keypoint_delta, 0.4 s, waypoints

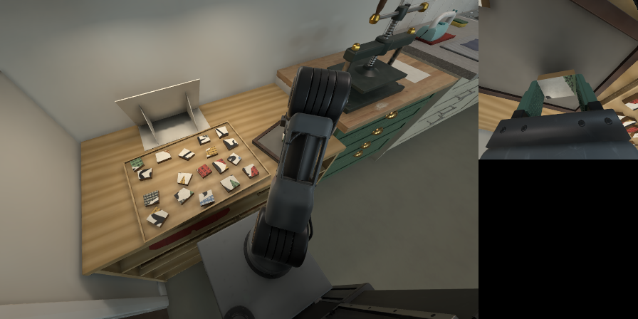R 220 601 572, -1 100 0, -24 0 -97, 56. Base. Head -27 54. Camera 666, 0 81 59, 100 0 0

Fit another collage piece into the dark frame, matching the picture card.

R595502502530500480472499520
